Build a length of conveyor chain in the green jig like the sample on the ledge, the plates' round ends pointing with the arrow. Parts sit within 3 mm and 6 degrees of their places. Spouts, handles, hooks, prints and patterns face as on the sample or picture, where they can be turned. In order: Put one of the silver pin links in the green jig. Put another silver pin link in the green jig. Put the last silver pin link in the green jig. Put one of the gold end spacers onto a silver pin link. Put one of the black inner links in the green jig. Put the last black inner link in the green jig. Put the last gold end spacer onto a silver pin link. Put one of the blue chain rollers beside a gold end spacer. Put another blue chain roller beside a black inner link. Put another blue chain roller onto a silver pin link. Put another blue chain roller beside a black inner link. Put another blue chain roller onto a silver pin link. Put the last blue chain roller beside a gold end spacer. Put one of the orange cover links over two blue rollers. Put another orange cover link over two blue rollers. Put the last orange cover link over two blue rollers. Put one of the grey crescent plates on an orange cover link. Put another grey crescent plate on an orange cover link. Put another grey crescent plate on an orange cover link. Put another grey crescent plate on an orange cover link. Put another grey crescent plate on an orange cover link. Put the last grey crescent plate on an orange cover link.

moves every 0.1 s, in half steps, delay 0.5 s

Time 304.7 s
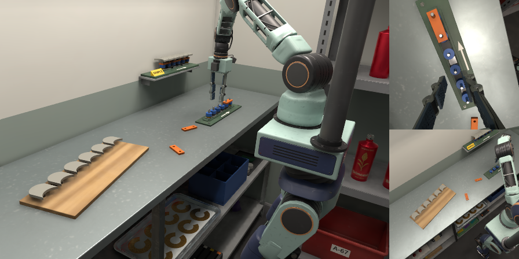C523 R533607616500600500580500440036e540495541

R439518408499512502500
R451534425498510499500
R467548452
R482552475
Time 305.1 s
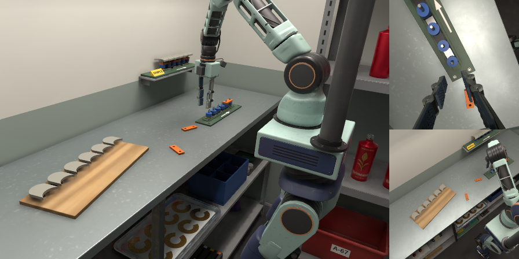C523 R518607592500600501571500430036e532486523

R495540493499502502500
R498524499
R500510500
hold
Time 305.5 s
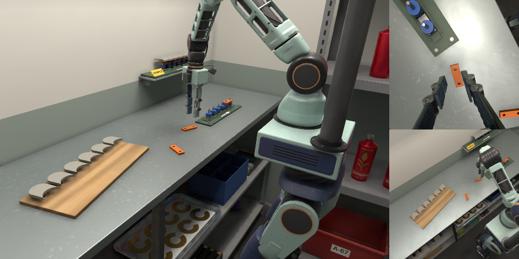C523 R506612574500600501565500424036e526483510

hold
R500514500
R498526499
R498526499
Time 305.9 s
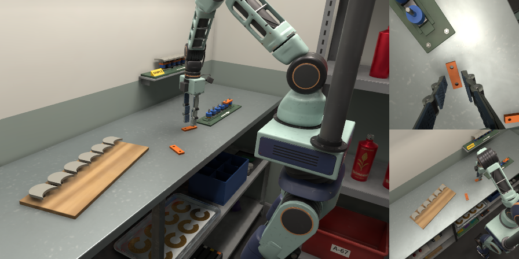C523 R504619572500600500564500423036e523487511

R500518500
R502510501
hold
hold
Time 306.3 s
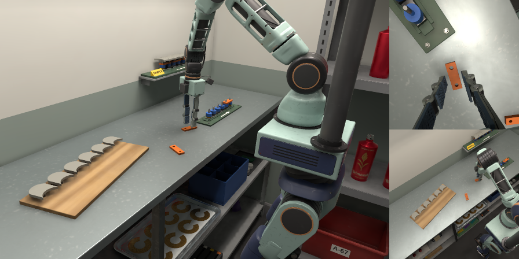C523 R504622572500600500564500423036e522489512

R500500500500498500476
hold
hold
hold
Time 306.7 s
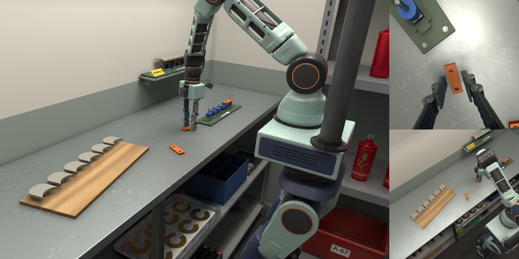C523 R504625572500600500564500423036e522490513

hold
hold
hold
hold
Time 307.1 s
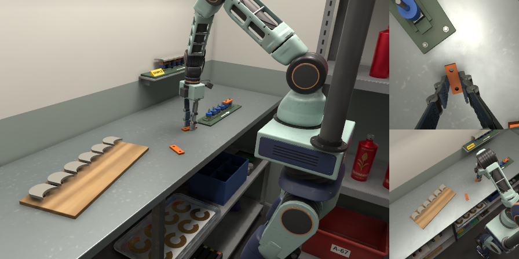C523 R504625572500600500565500424024e522490514

R500484500
R500462500
R503434505500496500500
R513416516500492500500
R528422539498488499500
